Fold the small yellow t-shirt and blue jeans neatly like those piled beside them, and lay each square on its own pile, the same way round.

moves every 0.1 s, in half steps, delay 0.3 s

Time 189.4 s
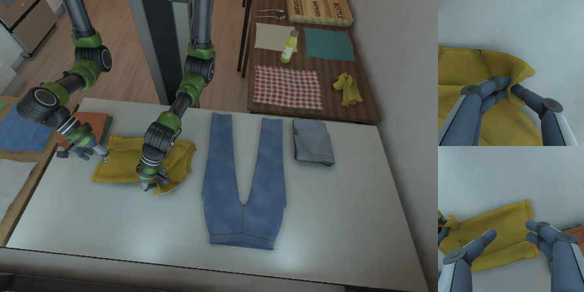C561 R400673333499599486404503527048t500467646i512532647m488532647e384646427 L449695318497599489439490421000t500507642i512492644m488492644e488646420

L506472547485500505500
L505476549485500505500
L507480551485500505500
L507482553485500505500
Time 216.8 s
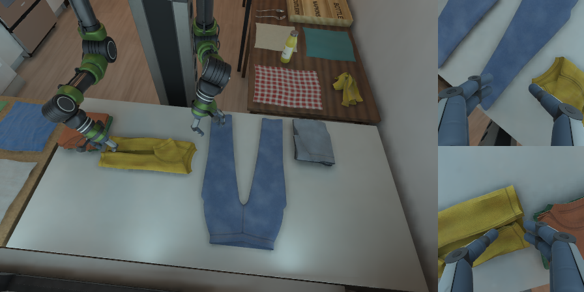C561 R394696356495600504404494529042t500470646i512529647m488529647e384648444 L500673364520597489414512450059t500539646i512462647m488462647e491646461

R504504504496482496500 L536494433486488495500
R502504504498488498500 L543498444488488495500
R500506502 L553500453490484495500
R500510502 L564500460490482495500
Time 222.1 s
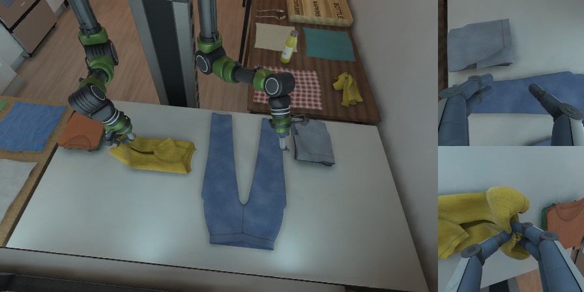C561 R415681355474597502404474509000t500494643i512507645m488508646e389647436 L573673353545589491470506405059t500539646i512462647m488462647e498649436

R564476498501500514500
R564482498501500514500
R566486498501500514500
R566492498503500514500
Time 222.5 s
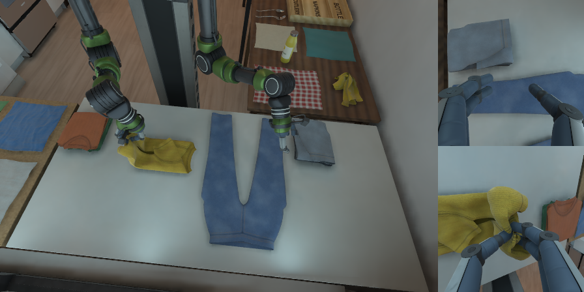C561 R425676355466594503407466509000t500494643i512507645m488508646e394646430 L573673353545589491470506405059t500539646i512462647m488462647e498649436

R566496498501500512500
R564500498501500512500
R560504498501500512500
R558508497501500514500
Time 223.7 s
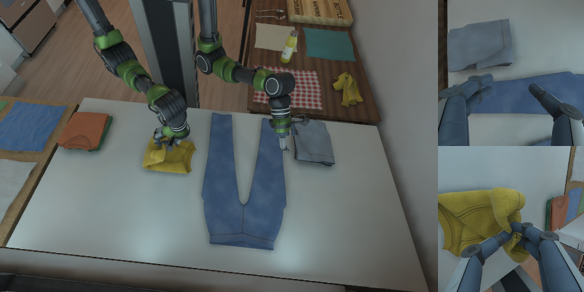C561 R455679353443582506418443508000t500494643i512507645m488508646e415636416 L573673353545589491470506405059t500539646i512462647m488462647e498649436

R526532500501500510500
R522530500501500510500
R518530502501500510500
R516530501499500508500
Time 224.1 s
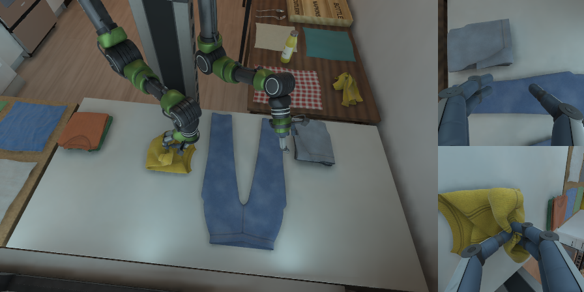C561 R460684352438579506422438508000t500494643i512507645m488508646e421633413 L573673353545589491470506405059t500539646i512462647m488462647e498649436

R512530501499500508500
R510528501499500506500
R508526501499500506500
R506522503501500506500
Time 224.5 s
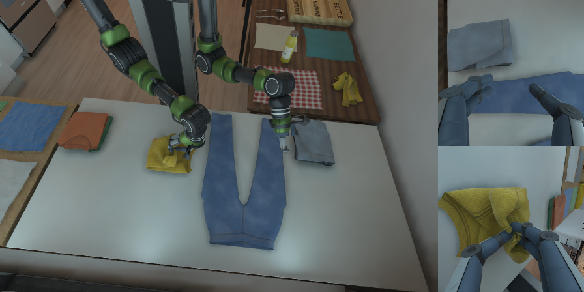C561 R464690352433574507426433507000t500494643i512507645m488508646e426628410 L573673353545589491470506405059t500539646i512462647m488462647e498649436

hold
hold
R498500502
hold
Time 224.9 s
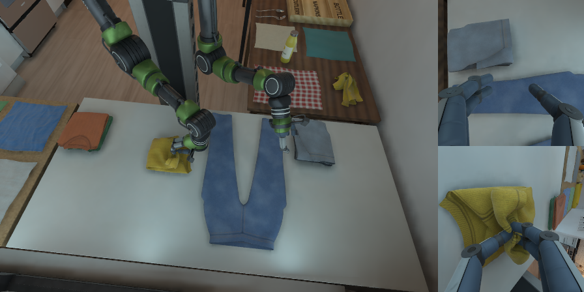C561 R466694352430571507429430507000t500495643i512507645m488508646e430625408 L573673353545589491470506405059t500539646i512462647m488462647e498649436

hold
hold
hold
R498498502
hold
R496498502
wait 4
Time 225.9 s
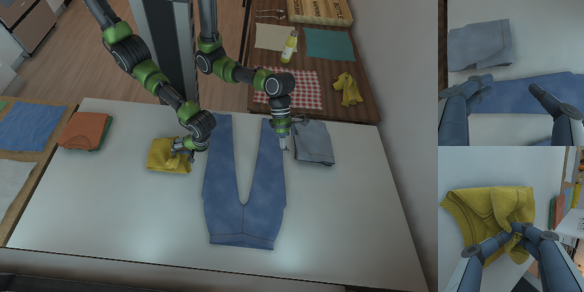C561 R466694352430571507429429507000t500495643i512507645m488508646e431624407 L573673353545589491470506405059t500539646i512462647m488462647e498649436

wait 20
Ri500491496
Rt500504498i500495498m500495497
Rt500495501i500503500m500502499
Rt500490503i500508502m500507501
Rt500489503i500509501m500508501
Ri500506501
Rt500497500m500503500
hold
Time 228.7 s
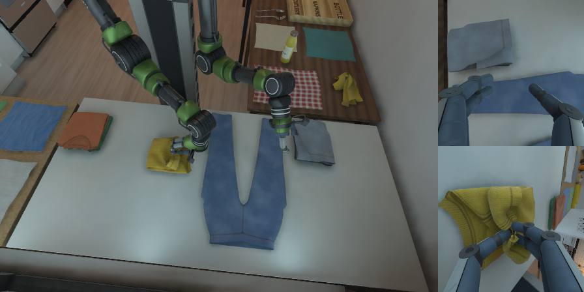C561 R466694352430571507430429507005t500488644i512511646m488511646e431624407 L573673353545589491470506405059t500539646i512462647m488462647e498649436

R500498502498500498500t500496500i500504500m500504500
R506502503497500488500
R510506503496500476500t500495500i500506500m500505500
R506506503497500466500t500495500i500506500m500505500
R498504504498500462500t500496500i500505500m500505500
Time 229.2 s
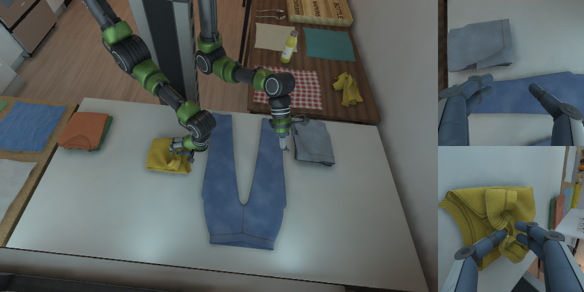C561 R466694352430571507429430507016t500483645i512515646m488516646e431624407 L573673353545589491470506405059t500539646i512462647m488462647e498649436

R494502503496500459500t500495500i500506500m500506500
R492502503496500459500t500495500m500505500
R498502502496500457500t500494500i500506500m500506500
R502502500496500457500
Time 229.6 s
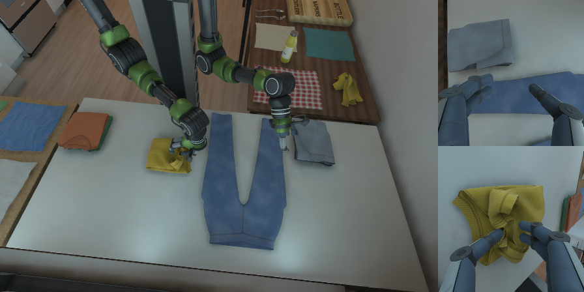C561 R467696352443582506419442508028t500477645i512522646m488522646e424630411 L573673353545589491470506405059t500539646i512462647m488462647e498649436

R510502501496500459500t500495500i500506500m500506500
R516502501496500459500t500496500
R524500500496498459500t500494500i500506500m500506500
R528498499496500457500
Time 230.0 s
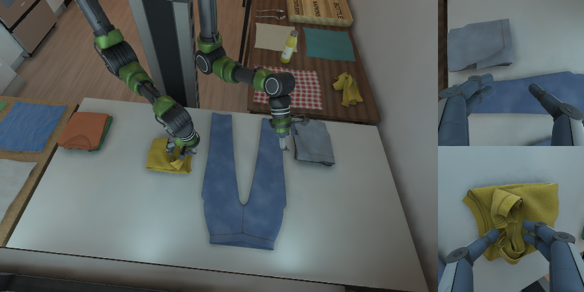C561 R467697352464593503407464509040t500471645i512528647m488528646e414637417 L573673353545589491470506405059t500539646i512462647m488462647e498649436

R532496499496500457500t500495500i500505500m500505500
R536496499498500460500t500496500i500504500m500504500
R536496497498500462500
R536498497497500464500i500502500
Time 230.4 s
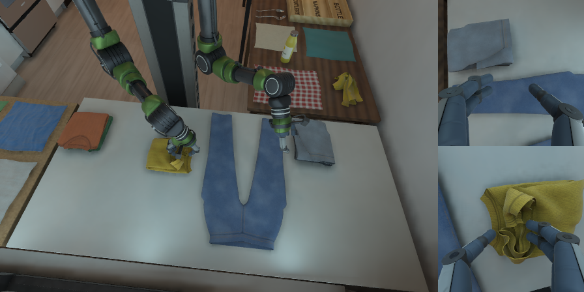C561 R472697352487599501401487509052t500465645i512534647m488534646e408641421 L573673353545589491470506405059t500539646i512462647m488462647e498649436

R532500499497500466500
R530504499497500468500
R526506500497500472500
R524508500498500478500
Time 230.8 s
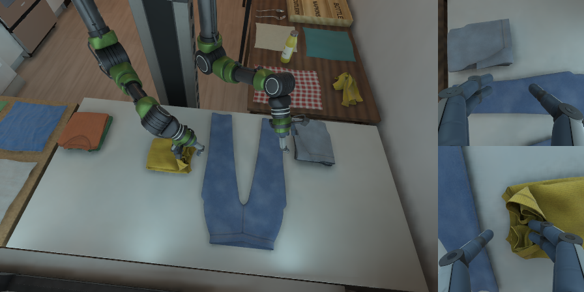C561 R479696351510599499401510509059t500461645i512537646m488537646e405642423 L573673353545589491470506405059t500539646i512462647m488462647e498649436

R520506500497500486500
R518502500499500492500
R512490501498500498500
R508478501500500504500
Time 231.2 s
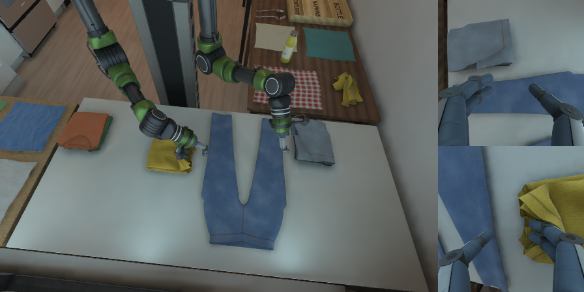C561 R484697350525597498404525509059t500461645i512538646m488537646e403643424 L573673353545589491470506405059t500539646i512462647m488462647e498649436

R506470503501500510500
R506468501501500512500
R506468501501502512500
R504470500501502510500t500495500i500505500m500505500
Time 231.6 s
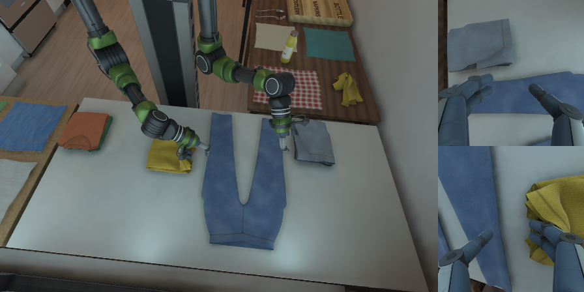C561 R487697350529596497405529509059t500461645i512538646m488537646e404643424 L573673353545589491470506405059t500539646i512462647m488462647e498649436

R498478502501500508500
R487484505m500505500
R475488506499500506500t500498500
R463488505499500506500
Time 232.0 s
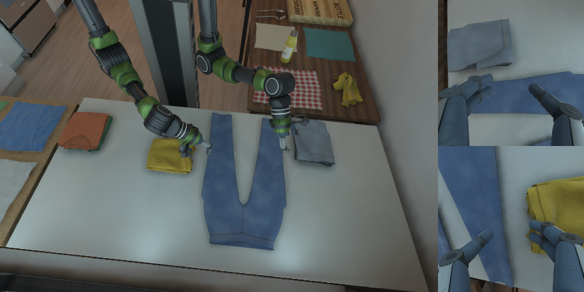C561 R488692350522597498403523510061t500461645i512538647m488538646e406642422 L573673353545589491470506405059t500539646i512462647m488462647e498649436

R451484505501500508500i500501500
R441482507501500508500
R433480508501500510500
R429478509501500510500
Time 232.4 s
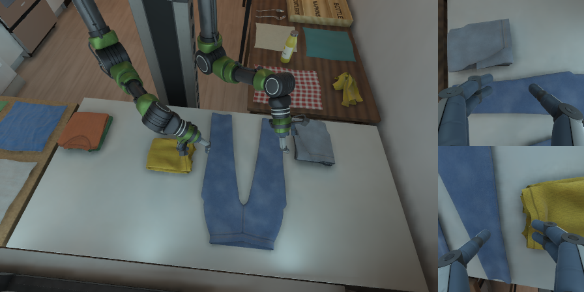C561 R486690350519598498402519509069t500457645i512542646m488543646e406642423 L573673353545589491470506405059t500539646i512462647m488462647e498649436

R425478509501500512500
R423476509501500512500
R423476509501500512500
R427476507501500512500
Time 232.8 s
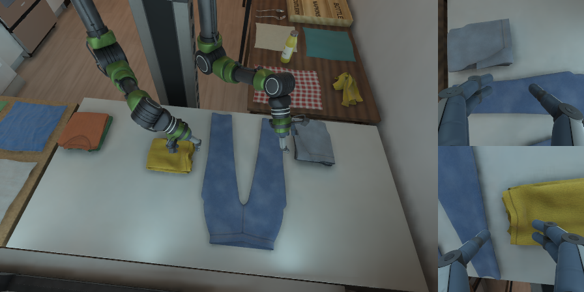C561 R474686351514599498401514509069t500456646i512543646m488543646e402644426 L573673353545589491470506405059t500539646i512462647m488462647e498649436

R431478508501500510500
R435480508501500510500
R443482507501500508500
R451484505501500508500
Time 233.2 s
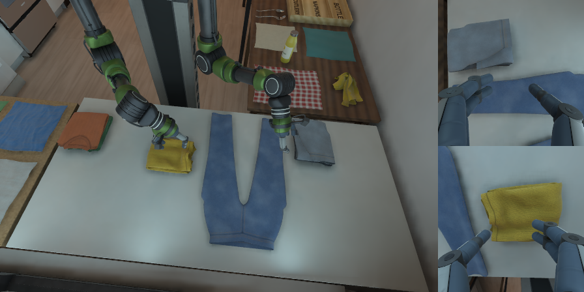C561 R461683353507600499401507510069t500456646i512543646m488543646e398645429 L573673353545589491470506405059t500539646i512462647m488462647e498649436

R463488505501500506500
R474492504
hold
R494498503500500502500
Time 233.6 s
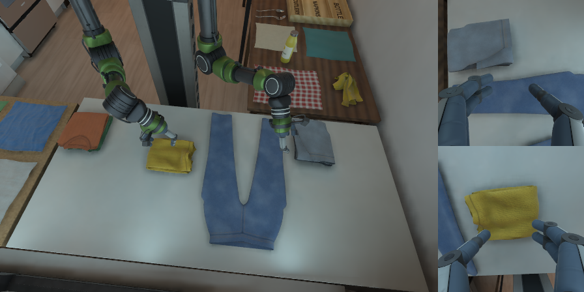C561 R451680353502600499400502510069t500456646i512543646m488543646e395646430 L573673353545589491470506405059t500539646i512462647m488462647e498649436

R498498502
hold
hold
hold
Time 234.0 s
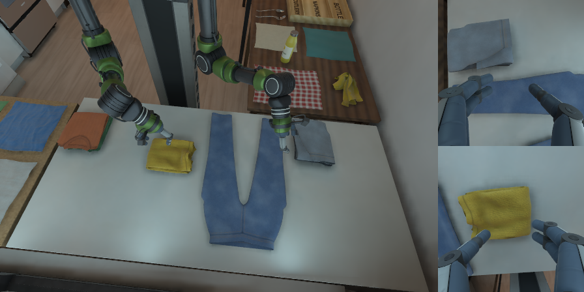C561 R448679354500600500400500510069t500456646i512543646m488543646e395646431 L573673353545589491470506405059t500539646i512462647m488462647e498649436

hold
R500498498 B498499500
R501498494 B497498500
R503498492 B495497500
R503498488 B494497500
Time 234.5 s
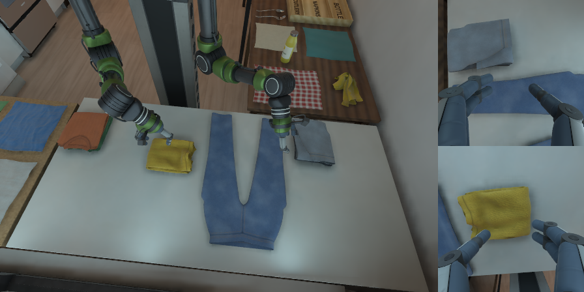C561 R448679354500600500400500510069t500456646i512543646m488543646e395646431 L573673353545589491470506405059t500539646i512462647m488462647e498649436

R505500484 B492496501
R508500481 B491495501
R508500477 B490494501
R509498473 B489493500
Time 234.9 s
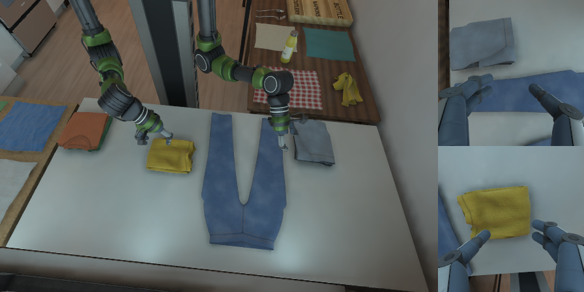C561 R448679354500600500400500510069t500456646i512543646m488543646e395645431 L572673355545589492470506405059t500539646i512462647m488462647e497649438

R511498471 B488493500
R511498467 B487493501
R513498467 B486493501
R513498465 B486492501
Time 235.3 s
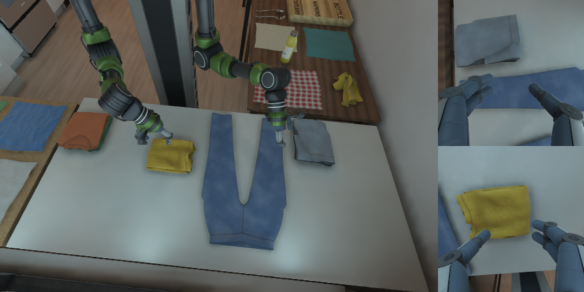C561 R448679354500600500400500509069t500456646i512543646m488543646e394644432 L571673360545589492470506405059t500539646i512462647m488462647e495649442

R513498465 B486492500
R512498463 B486491501
R512498463 B485492501
R513498465 B485492501
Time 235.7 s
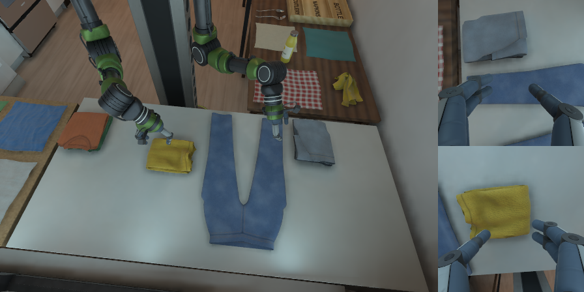C561 R448679355500600500400500509069t500456646i512543646m488543646e394642432 L568673367545589492471506405059t500539646i512462647m488462647e493649448

R513498467 B486492500
R515498467 B487492501
R511498467 B487493501
R511498469500502500500 B488493501
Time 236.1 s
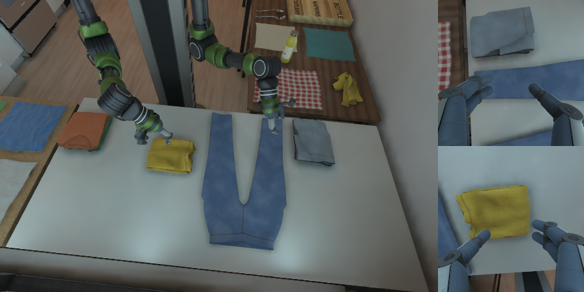C561 R448679355500600500400500509069t500456646i512543646m488543646e394639433 L566673374545589492471506405059t500539646i512462647m488462647e490649455

R511498473 B489494500
R508498477 B490495500
R508498479 B491495500
R508498483 B493496501
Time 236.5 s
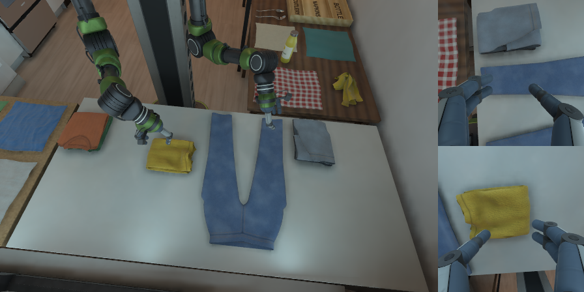C561 R448679354500600500400500509069t500456646i512543646m488543646e394636433 L563673379545589492471506404059t500539646i512462647m488462647e487649461

R505498484 B495497501
R503498488 B496498500
R501500492 B497498500
hold
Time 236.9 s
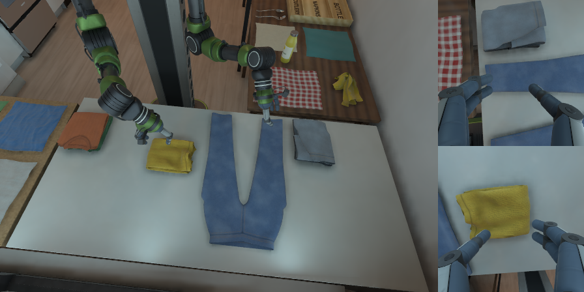C561 R448679354500600500400500509069t500456646i512543646m488543646e394634434 L562673383546589492471506404059t500539646i512462647m488462647e486649465

hold
hold
R494506501t500503500i500497500m500496500
R490516503500500498500t500512500i500488500m500488500
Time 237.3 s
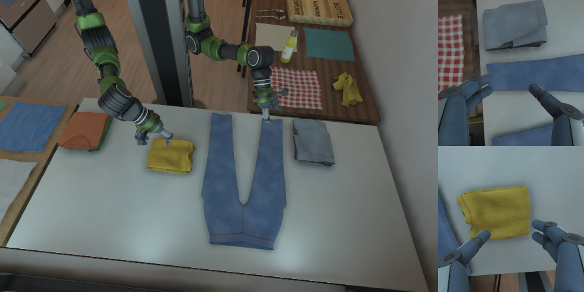C561 R448679354500600500400500509069t500456646i512543646m488543646e394633433 L561673384545589492471506404059t500539646i512462647m488462647e485649466

R481534506i500488500m500488500
R475548508498500496500t500502500i500499500m500499500
R469560507499500494500t500507498i500495499m500494499
R465566507499500494500t500502500i500499500m500499500
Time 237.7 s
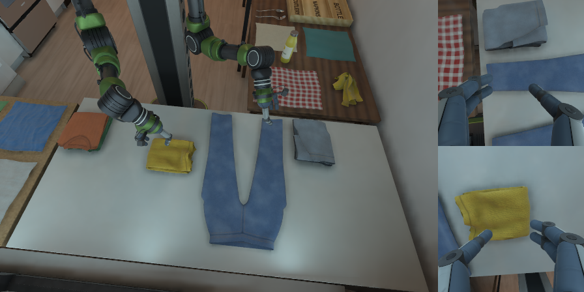C561 R447680354500600500400500509057t500463646i512537647m488537646e394633434 L562673384545589492471506404059t500539646i512462647m488462647e485649466

R465564505499500494500t500509498i500493499m500493499
R469562507t500501501i500498501m500498501
R474548504498500496500t500504500i500497500m500497500
R482536504t500498501i500500501m500500501
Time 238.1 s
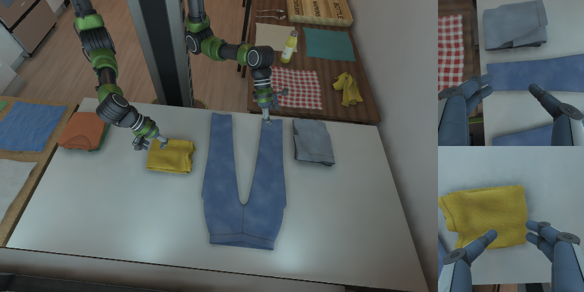C561 R442690355503600500400503509046t500469645i512532646m488532646e391635436 L561673384545589492471506404059t500539646i512462647m488462647e485649466

R488526503
R494520503500500498500
R498520502
R498524502
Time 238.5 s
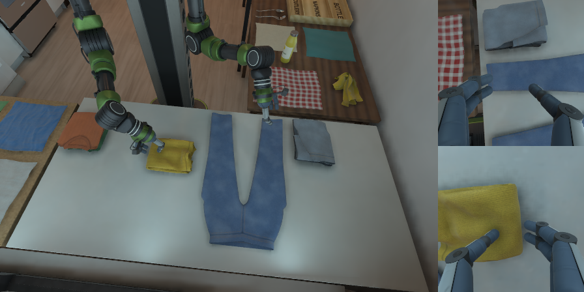C561 R439698355505600499401505509041t500472645i512530647m488529646e388637438 L561673384545589492471506404059t500539646i512462647m488462647e485649466

R498524502
R498520502
hold
hold
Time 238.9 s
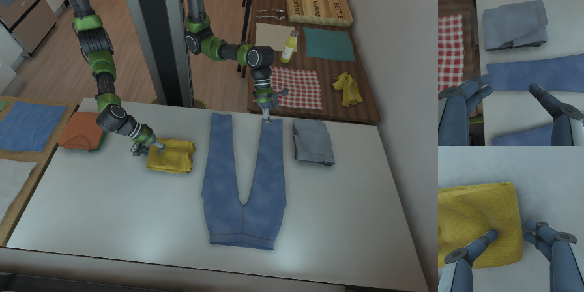C561 R438703355506600500401506509043t500470645i512530647m488530647e388637438 L561673384545589492471506404059t500539646i512462647m488462647e485649466

Rt500499501
hold
Rt500498501
hold
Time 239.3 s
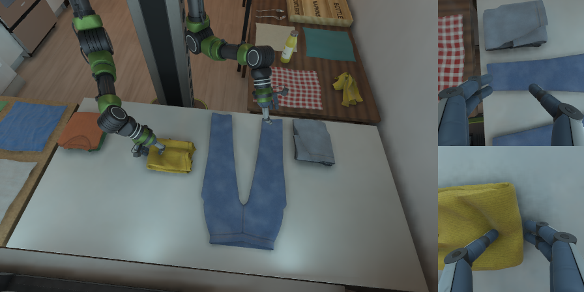C561 R438704355506600499401507509043t500470645i512530647m488530647e388637437 L561673384545589492471506404059t500539646i512462647m488462647e485648466

hold
hold
hold
hold
Rt500498501
hold
hold
hold
Rt500498501
hold
hold
hold
Rt500497501
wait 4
Rt500498500
hold
hold
R500506504500502496500t500500501i500497500m500498500
R502504502499502490500t500502500i500497499m500497499
R504504502499500490500t500507498i500493498m500493498
R504504502499500492500t500505500i500494500m500495500
R506502503
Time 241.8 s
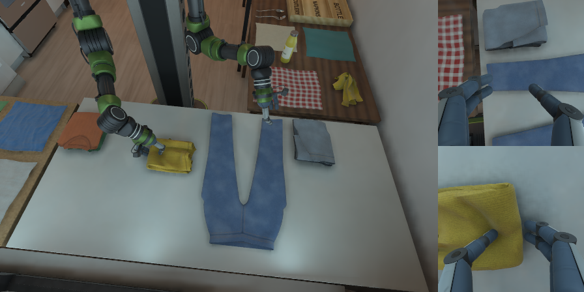C561 R438704355507600499401507509043t500470645i512530647m488529647e388637437 L561673384545589492471506404059t500539646i512462647m488462647e485649466

R506502503500500496500i500497501m500497501
R506502503500500496500t500503501i500496500m500495500
R506502501501500494500t500504501i500495500m500495500
R506502503499500494500t500504501i500495500m500495500
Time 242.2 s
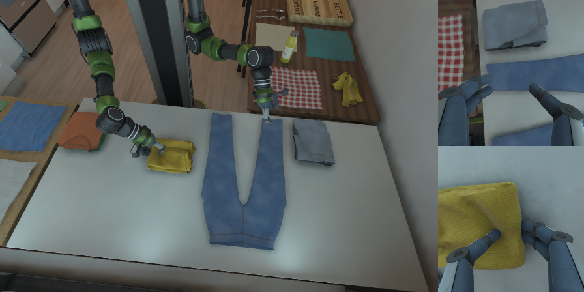C561 R439704355513599499401513509032t500475645i512524646m488524646e387637438 L561673384545589492471506404059t500539646i512462647m488462647e485649466

R506502503499500492500t500504500i500495500m500495500
R504504502499500492500t500505500i500495500m500495500
R504504502499500490500t500504499i500496499m500496499
R504502502499500490500t500510496i500492497m500492497
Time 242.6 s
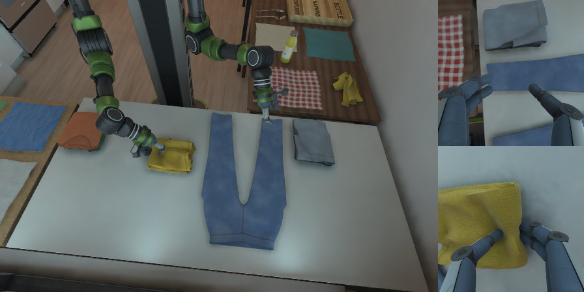C561 R441704355516599498402516509023t500479645i512519647m488520647e386637438 L561673384545589492471506404059t500539646i512462647m488462647e485649466

R504502502499500490500t500515494i500487495m500487495
Rt500514494
hold
Rt500510496i500492497m500492497
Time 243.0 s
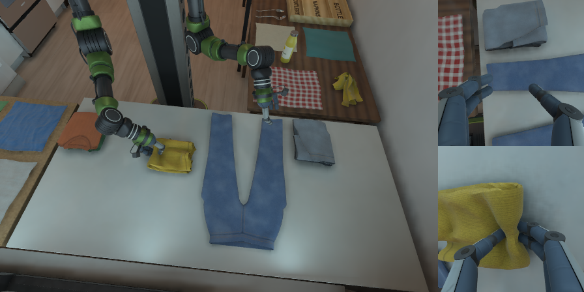C561 R442704355522598498403522509015t500484644i512515646m488516646e386638439 L561673384545589492471506404059t500539646i512462647m488462647e485649466

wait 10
R500496502500500502500
R502490502502500504500
R502478502501500510500
R504468502501500514500
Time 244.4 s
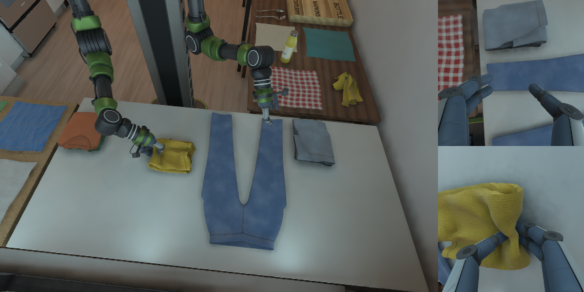C561 R442704355524597497404525509005t500489642i512511645m488511645e385638439 L561673384545589492471506404059t500539646i512462647m488462647e485649466

R506456503502500518500
R508446503502500522500
R508440501502500524500
R508436503501500528500
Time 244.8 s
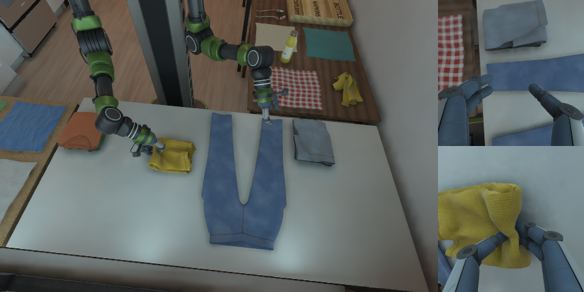C561 R442702355520598498402520509004t500490642i512511645m488511645e386638439 L561673384545589492471506404059t500539646i512462647m488462647e485649466

R508434503503500528500
R508434503503500528500
R508436501504500526500m500492497
R508440503502500526500i500491497
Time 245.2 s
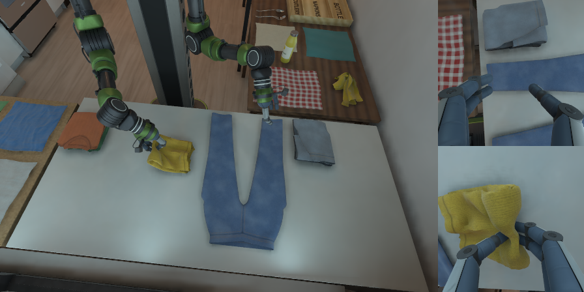C561 R444693355506600499401506509004t500490642i512511645m488511645e390636437 L561673384545589492471506404059t500539646i512462647m488462647e485649466

R506446503502500524500
R506454503502500520500
R504464502503500514500
R502474502501500510500
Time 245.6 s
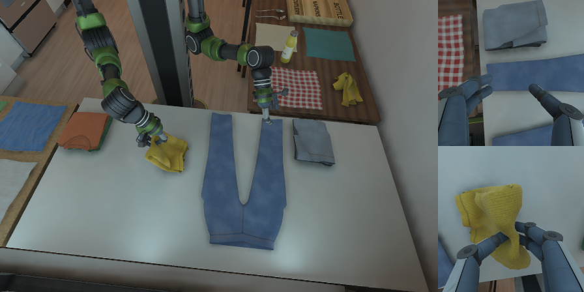C561 R445682355490600501401490509004t500490642i512511645m488511645e395633434 L561673384545589492471506404059t500539646i512462647m488462647e485649466

Rm500492497
hold
hold
hold
